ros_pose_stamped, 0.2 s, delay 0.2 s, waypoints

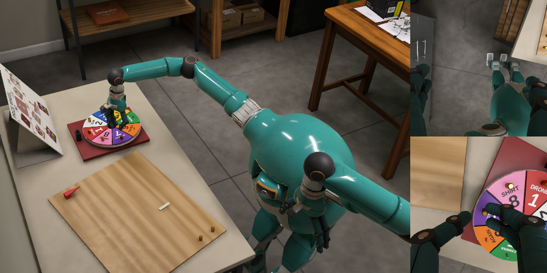R 384 -654 151, 10 1 -100, 27 -96 1, 19, tips 0 -18 145, 12 17 146, -12 17 146. L 330 290 411, 0 0 -100, 0 -100 0, 126, tips 0 75 145, 12 -74 147, -12 -74 147. Base. Camera 1036 724 1426, -47 -58 -67, -79 61 3
right_pose: {position: {x: 0.3842, y: -0.6540, z: 0.1508}, orientation: {x: 0.989, y: 0.138, z: 0.049, w: 0.001}}
right_gripper: {position: 0.0185}
right_thumb: {thumb_x: 0.0000, thumb_y: -0.0184, thumb_z: 0.1455}
right_index: {index_x: 0.0115, index_y: 0.0170, index_z: 0.1464}
right_middle: {middle_x: -0.0115, middle_y: 0.0174, middle_z: 0.1463}
left_pose: {position: {x: 0.3299, y: 0.2905, z: 0.4114}, orientation: {x: 1.000, y: 0.000, z: 0.000, w: 0.001}}
left_gripper: {position: 0.1261}
left_thumb: {thumb_x: 0.0000, thumb_y: 0.0751, thumb_z: 0.1454}
left_index: {index_x: 0.0115, index_y: -0.0740, index_z: 0.1466}
left_middle: {middle_x: -0.0115, middle_y: -0.0740, middle_z: 0.1465}
base: {forward: 0.0000, left: 0.0000, turn_left: 0.000}

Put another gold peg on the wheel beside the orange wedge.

right_pose: {position: {x: 0.4149, y: -0.6145, z: 0.1408}, orientation: {x: 0.954, y: 0.285, z: 0.096, w: 0.001}}
right_gripper: {position: 0.0192}
right_thumb: {thumb_x: 0.0000, thumb_y: -0.0188, thumb_z: 0.1458}
right_index: {index_x: 0.0115, index_y: 0.0169, index_z: 0.1464}
right_middle: {middle_x: -0.0115, middle_y: 0.0176, middle_z: 0.1463}
left_pose: {position: {x: 0.3309, y: 0.2905, z: 0.4100}, orientation: {x: 1.000, y: 0.001, z: 0.000, w: 0.001}}
base: {forward: -0.0003, left: 0.0005, turn_left: 0.000}
